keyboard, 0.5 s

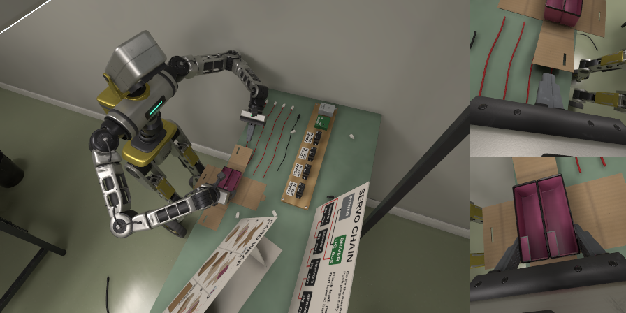R -116 993 512, 26 78 57, 92 -1 -40, 83. L -4 958 747, -26 76 -59, -92 0 40, 0. Base. Camera 1015, -6 83 56, 100 7 0

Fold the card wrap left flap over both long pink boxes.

R> x4 L> a6 f27 s31 k2 j1
